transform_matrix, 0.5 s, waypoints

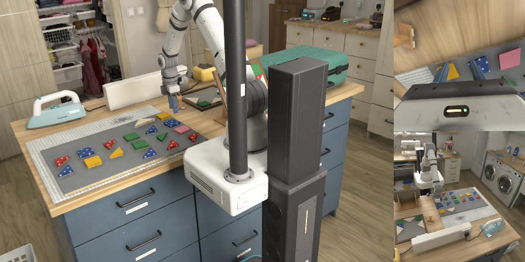R 574 -2 61, 0 -1 -100, -98 21 0, 52. Base. Camera -760 692 683, 77 -46 -45, -55 -83 -8
matrix: -0.212 -0.977 -0.001 0.574 -0.977 0.212 -0.006 -0.002 0.007 0.000 -1.000 0.061; gripper: 0.052
base: 0.000 0.000 0.000

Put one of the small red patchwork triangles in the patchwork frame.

matrix: 0.105 -0.994 -0.004 0.558 -0.994 -0.105 -0.004 0.180 0.003 0.005 -1.000 0.059
